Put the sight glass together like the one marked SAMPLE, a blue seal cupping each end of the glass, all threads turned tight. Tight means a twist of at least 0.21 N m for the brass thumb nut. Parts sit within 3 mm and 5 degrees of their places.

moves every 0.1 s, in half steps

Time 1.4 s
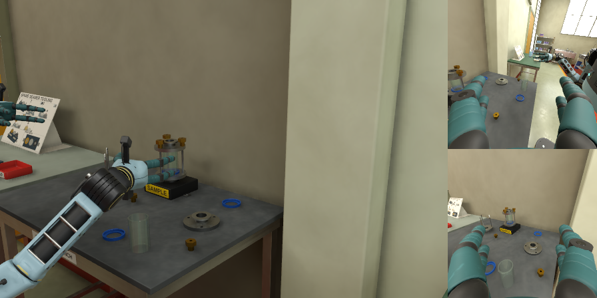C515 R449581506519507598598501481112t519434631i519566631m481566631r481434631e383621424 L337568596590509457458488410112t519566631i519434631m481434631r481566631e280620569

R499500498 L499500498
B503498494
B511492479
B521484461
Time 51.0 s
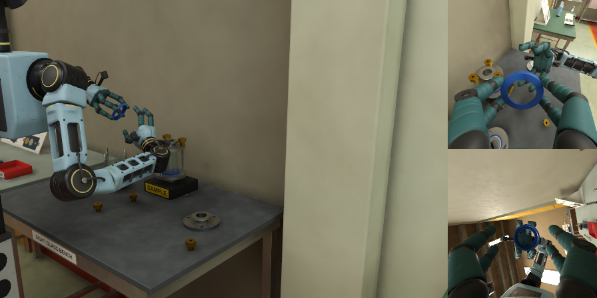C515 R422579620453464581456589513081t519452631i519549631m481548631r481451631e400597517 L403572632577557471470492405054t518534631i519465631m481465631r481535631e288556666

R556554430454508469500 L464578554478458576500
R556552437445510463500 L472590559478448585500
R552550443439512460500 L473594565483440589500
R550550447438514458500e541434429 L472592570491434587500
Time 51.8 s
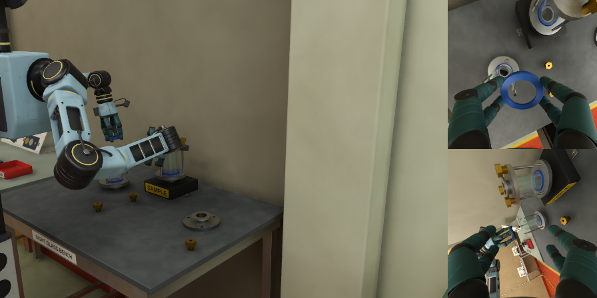C515 R439598602467539586494590457081t519451631i519549631m481549631r481451631e412577494 L392601654515599494550487415054t518534631i519465631m481465631r481535631e306549666

R548550455441518456500 L465556567512456544500
R546550456442520453500e524458481 L474536546511474526500
R544552457442520453500e511486496 L482520525
R546552456442520453500e509504507
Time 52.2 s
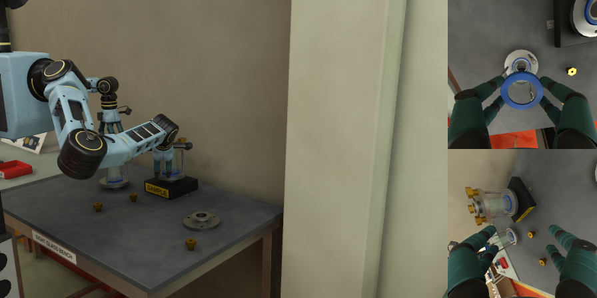C515 R448608595489570570509571430082t519451631i519549631m481549631r481451631e416569489 L388607662500600500564500423054t518534631i519465631m481465631r481535631e311548664

R548554455442522453500
R548554455444522452500
R549556457444524449500
R547556458444524449500
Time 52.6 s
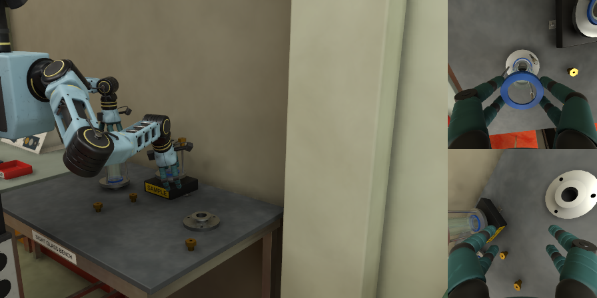C515 R457617587517588545514543411082t519451631i519549631m481549631r481451631e420568490 L388607662500600500564500423054t518534631i519465631m481465631r481535631e311548664

R547556458446524448500
R547558458446522448500e568488541
R551562456449522449500e572488548
R551562453458518457500e581464547
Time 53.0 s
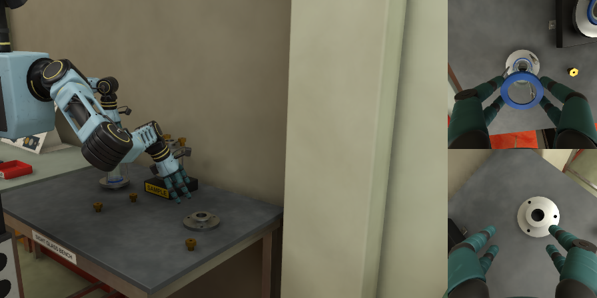C515 R465627580545588515510512401082t519451631i519549631m481549631r481451631e429566496 L388607662500600500564500423054t518534631i519465631m481465631r481535631e311548664

R548556455471512471500e583442542
R533538466483506482500e564444529
R518520480e538464517
hold
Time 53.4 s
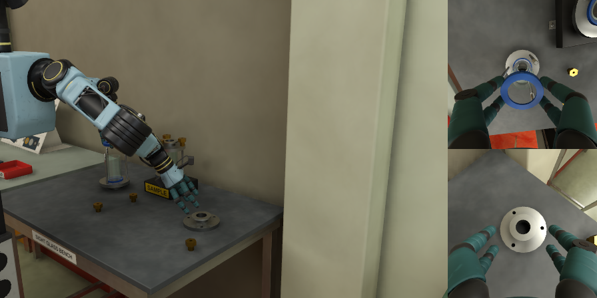C515 R471634575555584505507501400082t519451631i519549631m481549631r481451631e440559501 L388607662500600500564500423054t518534631i519465631m481465631r481535631e311548664

R498500497
R496498498500500500500
hold
hold
hold
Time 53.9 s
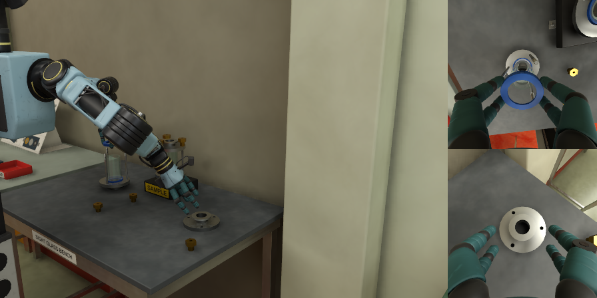C515 R471634575555584505507501400082t519451631i519549631m481549631r481451631e440558501 L388607662500600500564500423054t518534631i519465631m481465631r481535631e311548664

L497512499
R497498499 L497528499
L497544499
L497552499
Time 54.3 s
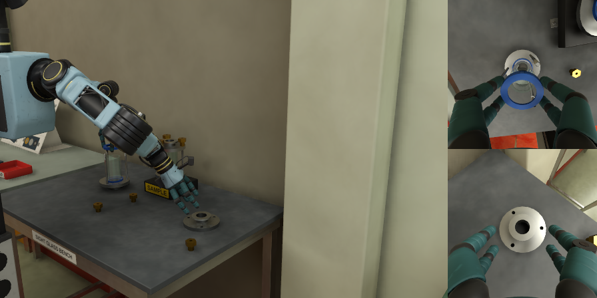C515 R471634575555584505507501400082t519451631i519549631m481549631r481451631e440558502 L388612662500600500564500423054t518534631i519465631m481465631r481535631e311550664

L497548499
L496540498
L497528499
L497522499
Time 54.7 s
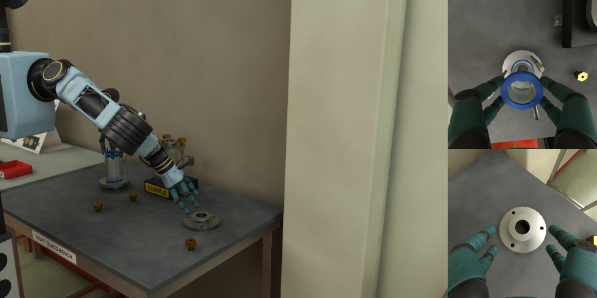C515 R471634575555584505507501400082t519451631i519549631m481549631r481451631e440558502 L388618662500600500564500423054t518534631i519465631m481465631r481535631e312553663

L497518499
L497514499
hold
hold
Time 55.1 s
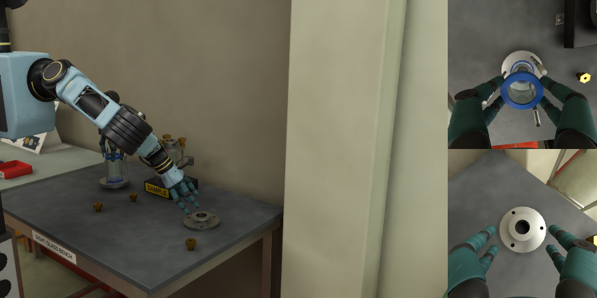C515 R471634575555584505507501400082t519451631i519549631m481549631r481451631e440558502 L388620662500600500564500423054t518534631i519465631m481465631r481535631e312554662

L497500499
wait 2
R511504498499500514500t500503500i500497500m500497500r500503500 Lt500496499i500507499m500506499r500493499
R522508498498500532500t500506501i500491501m500491501r500509501 Lt500499500i500501500m500499500r500501500
R533514501495502550500t500502500i500497500m500498500r500503500 L497498499t500502500i500498500m500498500r500502500
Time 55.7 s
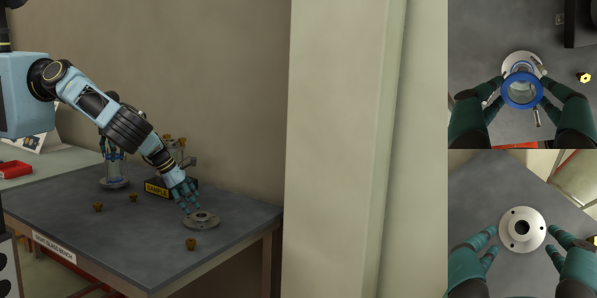C515 R473635575549587504507501400077t519454631i519546631m481546631r481453631e441557502 L388620662500600500564500423055t519535631i519464631m481464631r481535631e312554662

R537516504496502563500t500505500i500492500m500493500r500508500 L497494499t500504500i500496500m500496500r500504500
R538520505494502569500t500502500i500498500m500498500r500502500 L497478499t500511500i500490500m500490500r500511500
R535524505496502568500t500501500i500501500m500500499r500499500 L497456499t500523499i500477499m500477499r500522499
R524530505498502552500t500499500m500502500 L495424499499500498500t500522500i500477500m500477500r500523500
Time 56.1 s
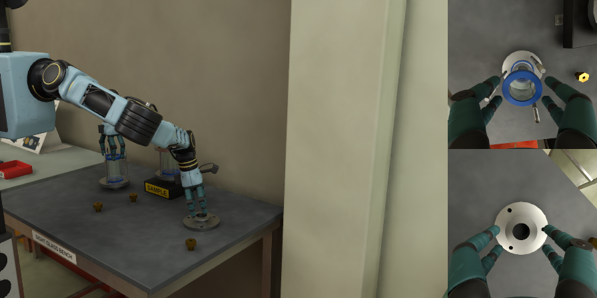C515 R478639575516599500506499400069t519457631i519542631m481542631r481458631e446555508 L388618662500600500564500423077t519547631i519454631m481454632r481545632e312553663

R511538503501500537500r500498500 L484404496499506494500t500515500i500484500m500484500
R501540502t500499500 L441424484498530480500
R496534500 L393462473500556465500
R493522500 L356508465504576451500
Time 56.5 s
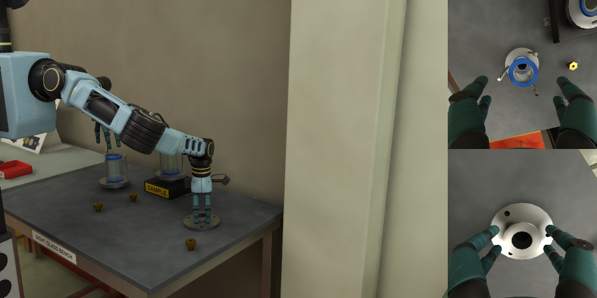C515 R480645576500600500506500400072t519456631i519544631m481544631r481456631e446561513 L382606660509600500554495416108t519562631i519438631m481438631r481562631e300549667

L339540461507586445500
L339560456514588441500
L347566454518586440500
L368560458519568449500
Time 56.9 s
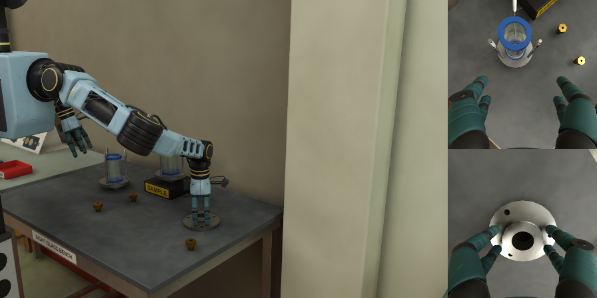C515 R479647576500600500506500400072t519456631i519544631m481544631r481456631e446563513 L358614655539592495507492401108t519562631i519438631m481438631r481562631e261551662

L393548466515548463500
L431530478
L463518489504512491500
hold
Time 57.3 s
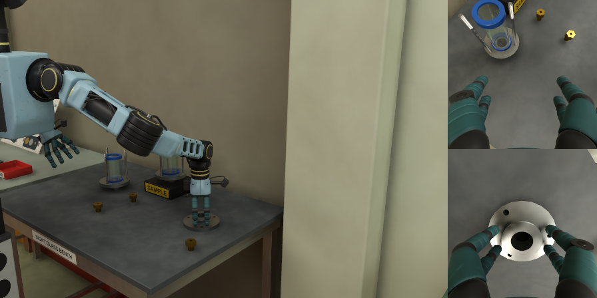C515 R479647576500600500506500400072t519456631i519544631m481544631r481456631e446563513 L345620650552585492485500401108t519562631i519438631m481438631r481562631e244548652

L496502498
hold
R499498498
hold
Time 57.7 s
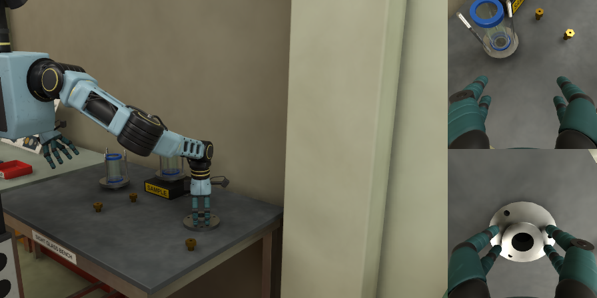C515 R479647576500600500506500400072t519456631i519544631m481544631r481456631e446563513 L345620650552585492485500401108t519562631i519438631m481438631r481562631e244548652

Rt500506500i500495500m500495500r500505500
Rt500512500i500489500m500489500r500511500
Rt500512500i500489500m500489500r500512500
Rt500512500i500489500m500489500r500512500
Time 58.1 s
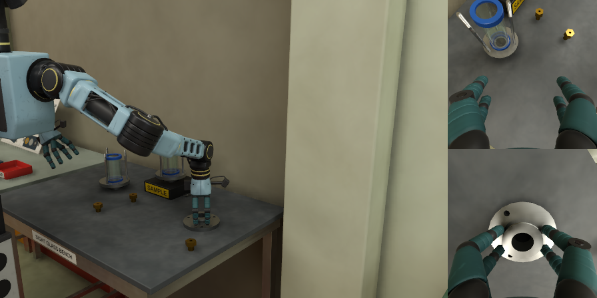C515 R480647576500600500506500400054t519466631i519536631m481536631r481464631e446563513 L345620650552585492485499401108t519562631i519438631m481438631r481562631e244548652

Rt500505500i500490500m500490500r500506500
Rt500501500i500498500m500498500r500501500
Rt500507498i500489498m500489498r500511498
Rt500515496i500479494m500479494r500522494
R497494499t500519495i500473492m500473492r500528492
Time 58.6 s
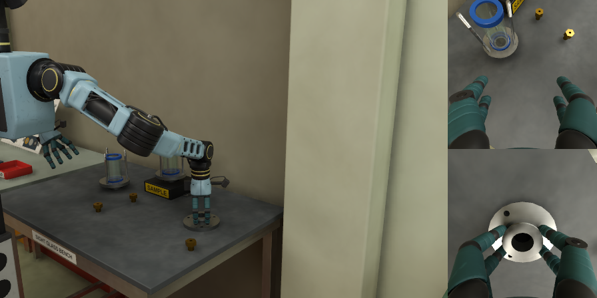C515 R480647576500600500506500400047t519469631i519532631m481532631r481469631e446563513 L345620650552585492485499401108t519562631i519438631m481438631r481562631e244548652

R496476500r500527492
R489456504500498500500
R468434517500492500500m500474492
R443422529500484500500e512464493
